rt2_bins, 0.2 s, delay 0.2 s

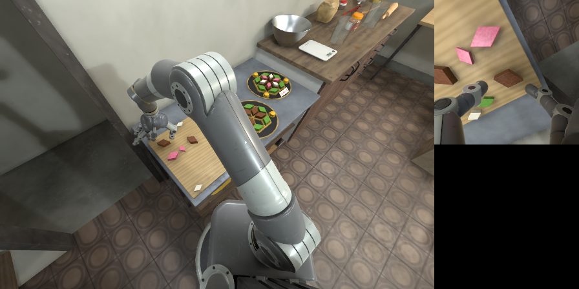R 481 470 77, -1 2 -100, -22 98 2, 67, tips 0 -46 176, 30 125 157, 0 44 178, -30 124 157. Camera 9 162 784, 53 4 -84, 7 -100 0

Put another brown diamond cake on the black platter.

0 128 128 128 128 128 128 142 128 128 128 128 128 128 128 128 128 128 128 128
